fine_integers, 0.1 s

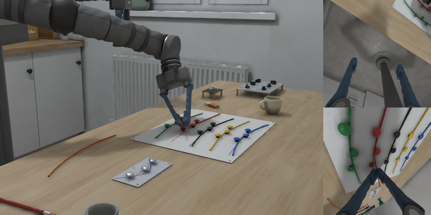R 712 -95 837, 30 -52 -80, 94 -1 35, 0. L 442 216 1033, 0 0 -100, 0 -100 0, 124. Camera 845 -1128 1165, -18 95 -26, 98 19 1
71183,-9474,83651,18663,16732,-1772,0,44159,21645,103318,31410,12,16,12400

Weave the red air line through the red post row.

71933,-10556,83150,19485,16964,-1023,31,44163,21618,103324,31406,20,11,12400
